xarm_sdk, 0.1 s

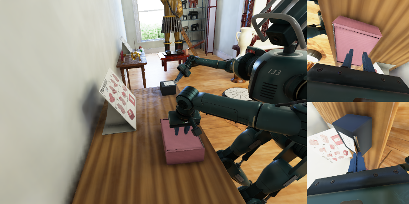R 377 -578 876, 69 46 -56, -63 1 -78, 1. L 521 119 925, 2 -38 -93, 100 -1 2, 28. Base. Camera 659 684 1379, -6 -88 -47, -99 11 -8
right.set_servo_cartesian([377.1, -578.0, 875.9, -125.8, 17.0, -68.5])
right.set_gripper_position(11)
left.set_servo_cartesian([520.6, 118.7, 925.4, 178.5, 22.1, 89.1])
left.set_gripper_position(216)
base.move(0.0, 0.0, 0.0)

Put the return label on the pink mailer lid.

right.set_servo_cartesian([376.7, -578.2, 875.6, -125.7, 17.0, -68.7])
right.set_gripper_position(0)
left.set_servo_cartesian([520.4, 118.6, 925.6, 178.5, 22.1, 89.1])
base.move(0.0, -0.2, 0.0)
